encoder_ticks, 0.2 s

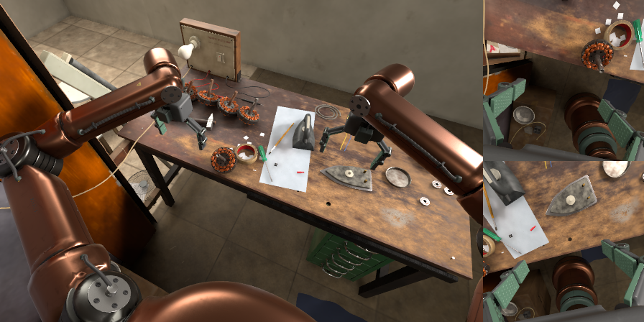R joints 100 39 -69 81 96 -97 63, 699 -66 229, 0 0 -100, 0 -100 0, 138. L joints 57 84 -31 112 96 -103 43, 560 430 213, 0 0 -100, 0 -100 0, 138. Torso joints 278. Camera 160 31 846, 52 25 -82, 43 -91 0
3181,2497,1268,2973,3143,946,2770,138,2692,3000,1696,3325,3142,877,2535,138,278

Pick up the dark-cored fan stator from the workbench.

3181,2496,1267,2971,3143,946,2769,125,2692,2999,1695,3324,3141,877,2535,125,278
